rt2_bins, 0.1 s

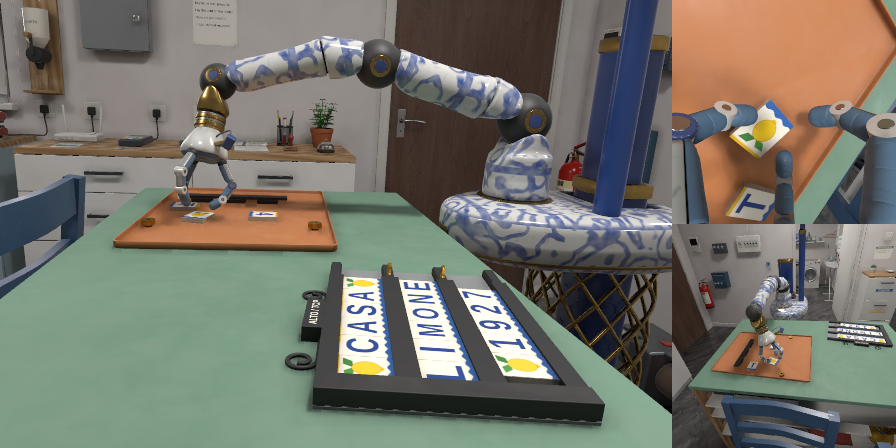R 745 56 42, 16 35 -92, 98 5 19, 52, tips 0 -35 139, 29 17 138, -29 17 138. Base. Camera 593 1081 259, -12 -96 -24, -99 12 4

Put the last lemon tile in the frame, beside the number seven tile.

0 128 128 128 128 128 128 152 128 128 128 128 128 128 128 128 128 128 128 128
